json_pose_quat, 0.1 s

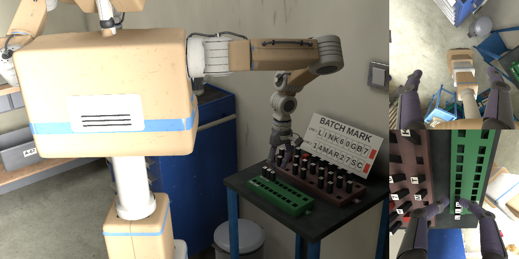R 209 -462 87, -3 4 -100, -64 76 5, 18, tips 0 -17 145, 0 17 146. L 398 99 388, 0 0 -100, 0 -100 0, 126, tips 0 75 146, 0 -74 147. Base. Camera -1058 -343 859, 89 11 -44, 9 -99 -8
{"right": {"position": [0.209, -0.462, 0.087], "rotation": [0.009, 0.343, -0.939, -0.026], "gripper": 0.018, "thumb": [0.000, -0.017, 0.145], "index": [0.000, 0.017, 0.146]}, "left": {"position": [0.398, 0.099, 0.388], "rotation": [0.001, -1.000, 0.000, 0.001], "gripper": 0.126, "thumb": [0.000, 0.075, 0.146], "index": [0.000, -0.074, 0.147]}, "base": [0.000, 0.000, 0.000]}

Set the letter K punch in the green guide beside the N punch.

{"right": {"position": [0.198, -0.504, 0.087], "rotation": [0.006, 0.343, -0.939, -0.018], "gripper": 0.019, "thumb": [0.000, -0.018, 0.145], "index": [0.000, 0.018, 0.146]}, "left": {"rotation": [0.000, -1.000, 0.000, 0.001]}, "base": [0.000, 0.000, 0.001]}
